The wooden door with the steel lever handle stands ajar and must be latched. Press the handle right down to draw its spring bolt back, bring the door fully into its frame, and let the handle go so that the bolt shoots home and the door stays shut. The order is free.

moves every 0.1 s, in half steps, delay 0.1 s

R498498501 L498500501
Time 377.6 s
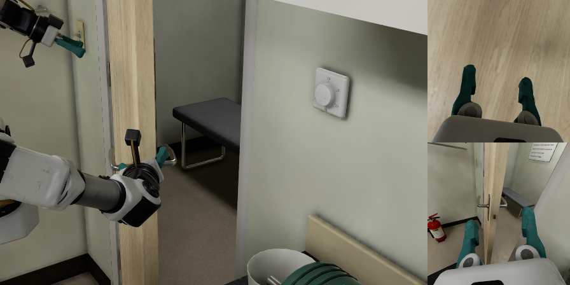C524 R466624509495509599592461508072e425576408 L417593607584550520475503597072e348531532

L500510500496498500500
L500524500488492500500
L503546501478486500500
L504564500470482498500
L506574498466480498500
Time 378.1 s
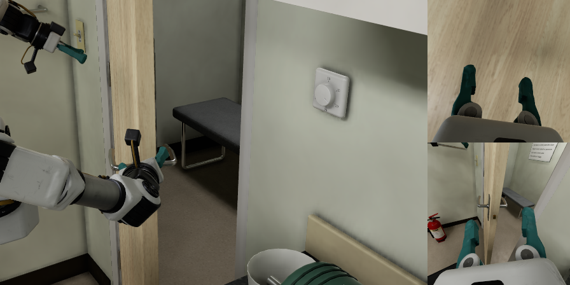C524 R466623509495509600592461508072e425576408 L418599607583552520469513594072e348531535

L506578498464478499500
L508578497464476499500
L507578496466476498500
L506574494466476498500
L506572494466476498500
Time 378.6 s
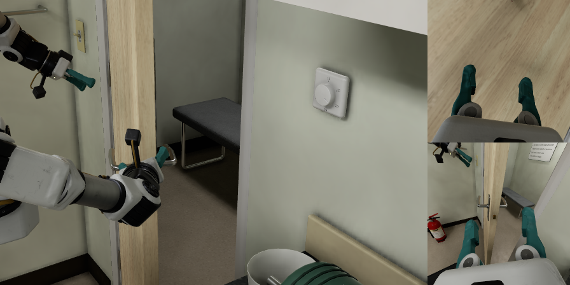C524 R466624509495509599592461508072e425576408 L420618606580556519453540579072e354531548

L509570492465476496500
L510570489466474495500
L510568486466474495500
L509566485469474496500
L512560481469474496500
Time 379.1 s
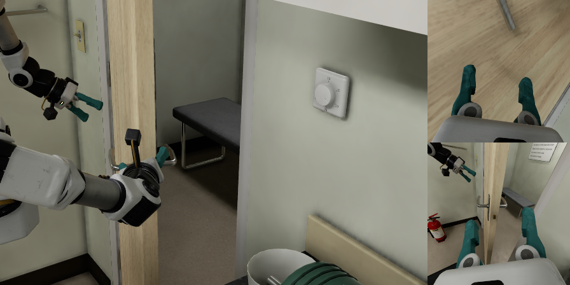C524 R466624509495509599592461508072e425576408 L423636604578559519441561552072e361535563

L512558478468472494500
L514554474470472493500
L517550470471470492500
L521544465473470491500
L523540462473468491500
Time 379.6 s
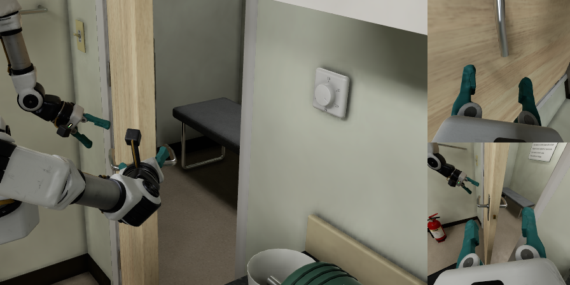C524 R466624509495509599592461508072e425576408 L427650598577560522436574520072e370542574

L526532460475470490500
L527524461479470490500e535526514
L526516467483474492500
L522512472487478494500
L514508481492488495500
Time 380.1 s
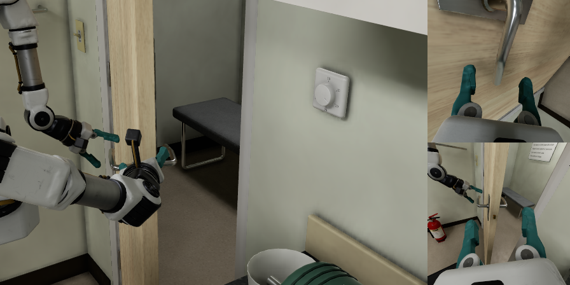C524 R466624509495509599592461508072e425576408 L434657589575559529441580490072e379549578

L506504491496494498500
hold
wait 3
L496498500
L496496500
L496496500
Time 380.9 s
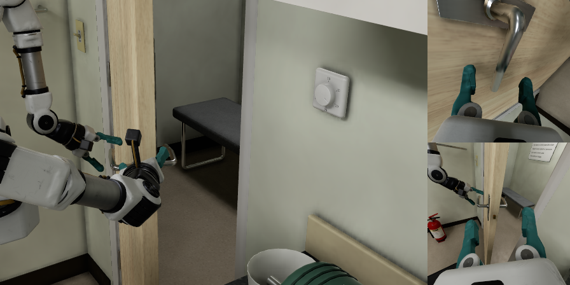C524 R466624509495509599592461508072e425576408 L436658587575559531442580485072e382550578

hold
hold
L507504503499500498460
L513510506499500498460
L513508506500500500460
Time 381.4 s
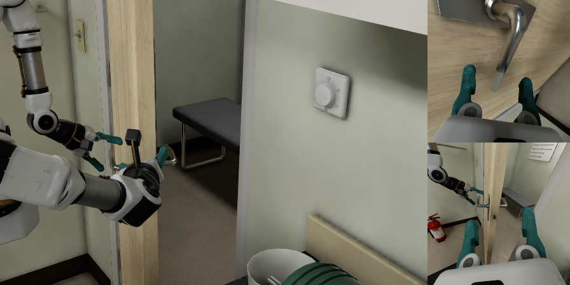C524 R466624509495509599592461508072e425576408 L437658588575559531443581485072e382551578

hold
hold
L494498499500500500460
L496498500500500500468
L496500500499500498500
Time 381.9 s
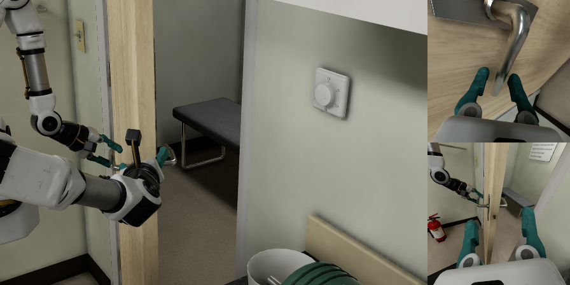C524 R466624509495509599592461508072e425576408 L438659588575559531442580485032e383552579

L498506501491500496500
L499512498480500494500
L500520496470500493500
L497526492463500490500
L499528491460500490500
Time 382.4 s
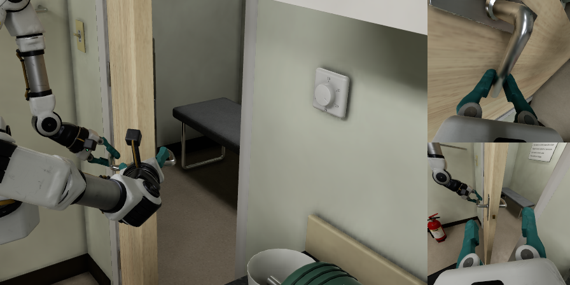C524 R466624509495509599592461508072e425576408 L438662588577560522446580473009e381554583

L500528488460500490500
L500526486460500490500
L500526486460500490500
L503524482459500491500e465552549
L511522484460498490500
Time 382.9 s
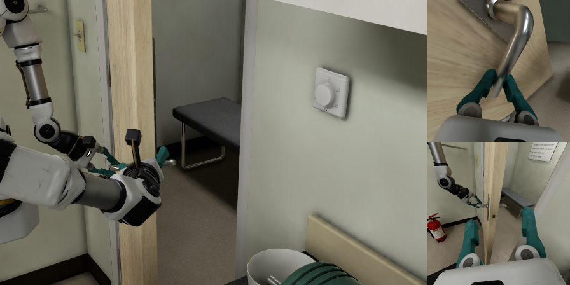C524 R466624509495509599592461508072e425576408 L439668585583556502453571447009e375564594

L539520490466494491500
R499500498 L571516500471488492500
L597508514482484495500
L606504525492482498500
L604502529498482501500
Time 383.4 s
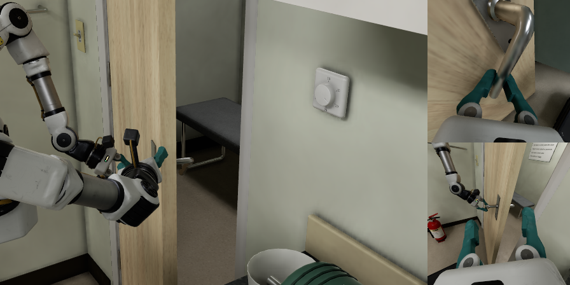C524 R466623509495509599592461508072e425576408 L453672585587550497463559428009e375576601

L600502531498482501500
L596502536498482501500
L592500536500482500500e549528476
L583500537501482502500
L574498534500484500500
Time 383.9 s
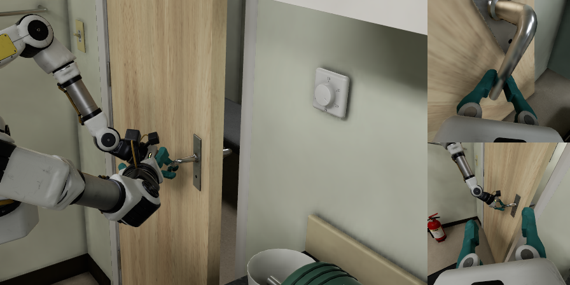C524 R466624509495509599592461508072e425576408 L479672595586550510475559423007e389582595

L556498528500488500500
L542498521500490500500
L525498513
L516498506498496501500
L510498505
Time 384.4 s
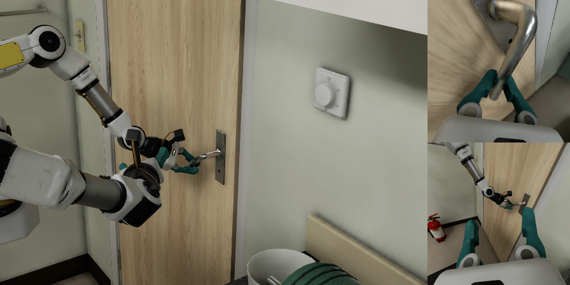C524 R466624509495509599592461508072e425576408 L492673601585550518482559421006e397587590

L509498504500496500500
L506498501500498500500
hold
hold
hold
hold
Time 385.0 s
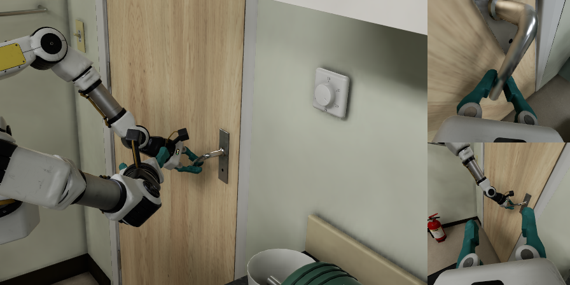C524 R466624509495509599592461508072e425576408 L494673603584550519483559421006e398587589

L502498499
L506498501500498500500
L509498504
L510498505
L510498505499498498500
L499498498500500500500
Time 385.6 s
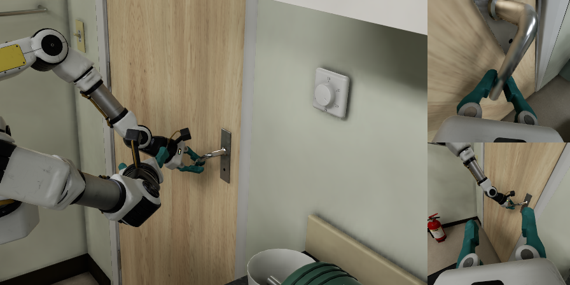C524 R466624509495509599592461508072e425576408 L495673603584551520483559421006e399588588

hold
hold
hold
hold
hold
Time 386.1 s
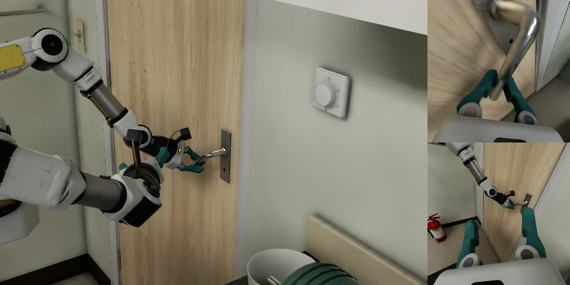C524 R466624509495509599592461508072e425576408 L495672603584551520484558420006e399588588

L498494504509500506500
L496488509519500514500
L495482515527498521500
L495478515531498523500
L494474516533500526500
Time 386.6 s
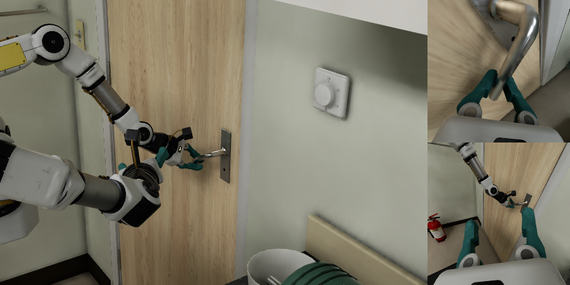C524 R466624509495509600592461508072e425576408 L494671605579555526479565427006e403583582

L494472516533500526500
L494472513532500525500
L496470512532500525500
L498470511531502523500
L498470508529502519500
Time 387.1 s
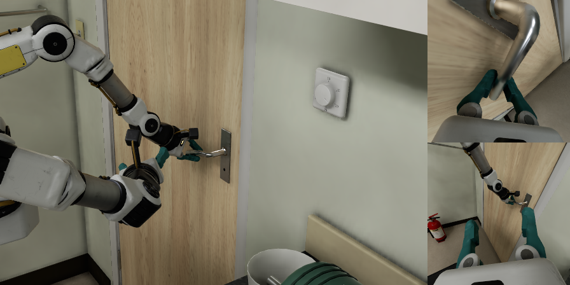C524 R466624509495509600592461508072e425577408 L492665608566562542464576446006e411575562

L500476507521500515500
L500482504516500511500
L498486501510502505500
L493490497507502503500
L491494494504502502500
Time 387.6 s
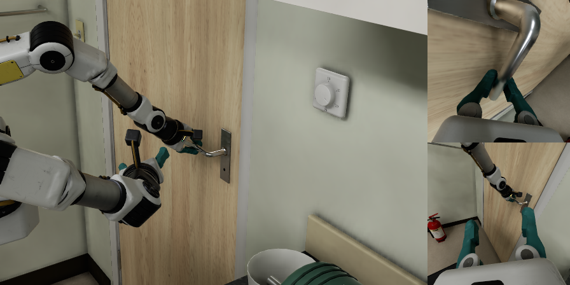C524 R466624509495509599592461508072e425576408 L491661609558562553453578459006e414576547

L487496491
L490496492501502502500
hold
hold
hold
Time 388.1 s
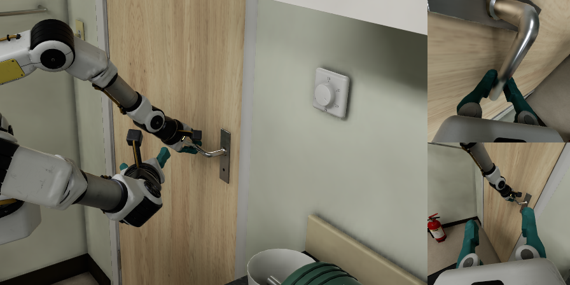C524 R467624510495509599592461508072e425576408 L491660609558562553452579461006e414575546

hold
L491496494500500500540
L494496494500500500540
L496496498500500500540
L495494496500500500540
L484482486500500500540
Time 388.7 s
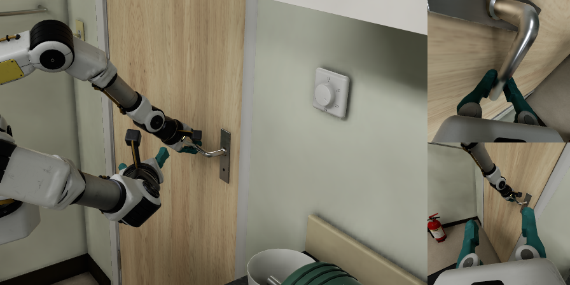C524 R466624509495509599592461508072e425576408 L491660608558562553452578461009e414575546

L469468474502500499540
L451456460500500500517e472436478
L437450450e460426471
L430450442500500500500e455426462
L429456441e454436458
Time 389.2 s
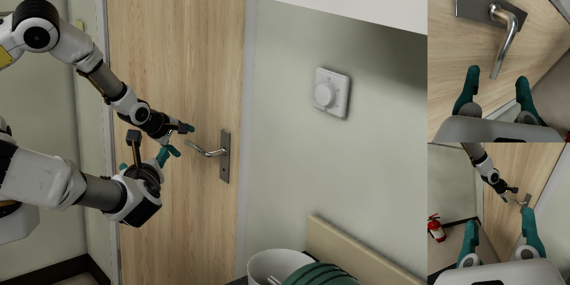C524 R466624509495509600592461508072e425577408 L481652599559562552452579461060e409564542

L439468449e459450465
L452478462
L471490481
L487494494
hold
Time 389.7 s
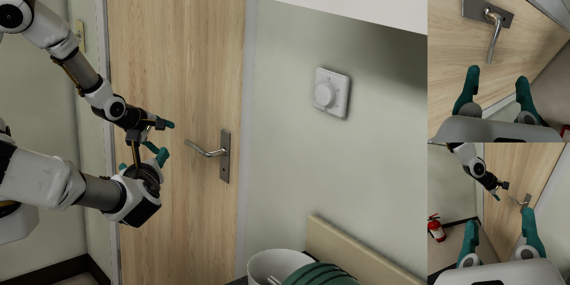C524 R466624509495509600592461508072e425577408 L470646589559562552452579461060e400552535

hold
hold
hold
hold
hold
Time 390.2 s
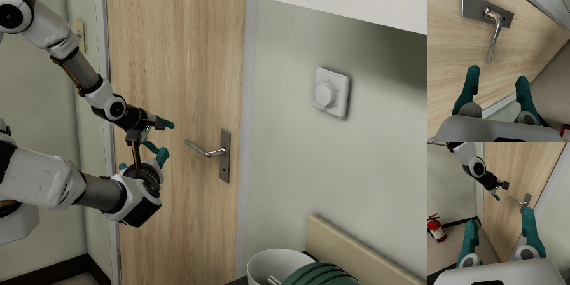C524 R466624509495509599592461508072e425576408 L470646589559562553452579461060e400552534

hold
hold
hold
hold
hold
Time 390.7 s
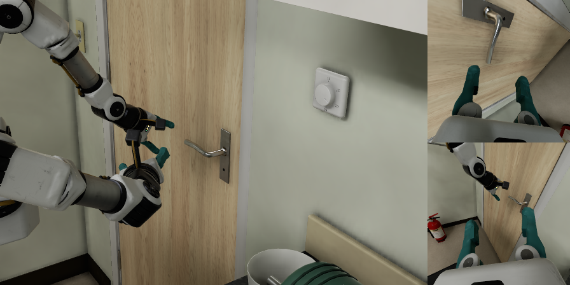C524 R466624509495509599592461508072e425576408 L470646589559562553452579461060e400552534

done
